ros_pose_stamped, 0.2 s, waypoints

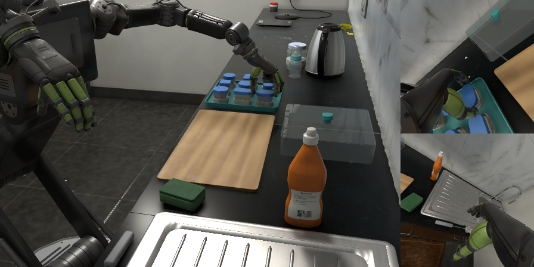R 452 -329 290, 0 0 -100, 100 0 0, 96, tips 15 -12 123, 21 106 124, 4 106 125, -13 107 122, -28 104 102. L 483 545 56, 0 1 -100, -96 -29 0, 64, tips 15 -9 124, 23 -87 125, 6 -88 125, -10 -41 58, -22 -41 52. Base. Camera 1033 -844 602, -46 78 -43, 87 50 -1
right_pose: {position: {x: 0.4517, y: -0.3293, z: 0.2903}, orientation: {x: -0.707, y: -0.707, z: 0.001, w: 0.001}}
right_gripper: {position: 0.0960}
right_thumb: {thumb_x: 0.0150, thumb_y: -0.0120, thumb_z: 0.1231}
right_index: {index_x: 0.0211, index_y: 0.1056, index_z: 0.1242}
right_middle: {middle_x: 0.0040, middle_y: 0.1063, middle_z: 0.1253}
right_ring: {ring_x: -0.0125, ring_y: 0.1067, ring_z: 0.1216}
right_little: {little_x: -0.0281, little_y: 0.1044, little_z: 0.1022}
left_pose: {position: {x: 0.4828, y: 0.5445, z: 0.0555}, orientation: {x: -0.802, y: 0.597, z: 0.002, w: 0.002}}
left_gripper: {position: 0.0636}
left_thumb: {thumb_x: 0.0152, thumb_y: -0.0087, thumb_z: 0.1245}
left_index: {index_x: 0.0234, index_y: -0.0868, index_z: 0.1253}
left_middle: {middle_x: 0.0061, middle_y: -0.0879, middle_z: 0.1252}
left_ring: {ring_x: -0.0100, ring_y: -0.0415, ring_z: 0.0577}
left_little: {little_x: -0.0219, little_y: -0.0406, little_z: 0.0522}
base: {forward: 0.0000, left: 0.0000, turn_left: 0.000}

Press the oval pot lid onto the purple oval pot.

right_pose: {position: {x: 0.4517, y: -0.3292, z: 0.2903}, orientation: {x: -0.707, y: -0.707, z: 0.000, w: 0.001}}
right_thumb: {thumb_x: 0.0149, thumb_y: -0.0120, thumb_z: 0.1231}
left_pose: {position: {x: 0.4829, y: 0.5446, z: 0.0581}, orientation: {x: -0.802, y: 0.597, z: 0.002, w: 0.002}}
left_gripper: {position: 0.0650}
left_thumb: {thumb_x: 0.0149, thumb_y: -0.0061, thumb_z: 0.1243}
left_index: {index_x: 0.0237, index_y: -0.0860, index_z: 0.1253}
left_middle: {middle_x: 0.0061, middle_y: -0.0859, middle_z: 0.1252}
left_ring: {ring_x: -0.0100, ring_y: -0.0405, ring_z: 0.0607}
left_little: {little_x: -0.0209, little_y: -0.0386, little_z: 0.0562}
